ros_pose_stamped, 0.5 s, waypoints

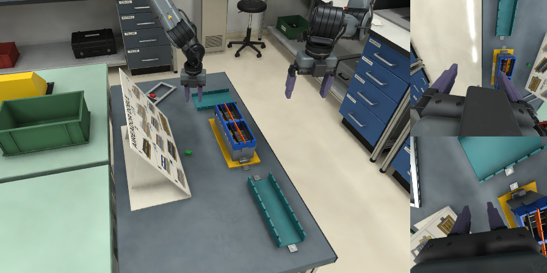R 189 -380 953, -1 0 -100, 9 100 0, 39. L 461 -53 1154, 0 0 -100, 0 -100 0, 94. Base. Camera 1167 -388 1631, -74 4 -67, 5 100 1
right_pose: {position: {x: 0.1888, y: -0.3799, z: 0.9532}, orientation: {x: -0.046, y: -0.999, z: 0.001, w: 0.005}}
right_gripper: {position: 0.0389}
left_pose: {position: {x: 0.4609, y: -0.0526, z: 1.1541}, orientation: {x: 1.000, y: 0.000, z: 0.000, w: 0.000}}
left_gripper: {position: 0.0940}
base: {forward: 0.0000, left: 0.0000, turn_left: 0.000}

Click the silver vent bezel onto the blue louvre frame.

right_pose: {position: {x: 0.0685, y: -0.5320, z: 0.9078}, orientation: {x: -0.241, y: -0.970, z: -0.001, w: 0.003}}
left_pose: {position: {x: 0.4610, y: -0.0527, z: 1.1541}, orientation: {x: 1.000, y: 0.000, z: 0.000, w: 0.000}}
base: {forward: -0.0001, left: 0.0000, turn_left: 0.000}
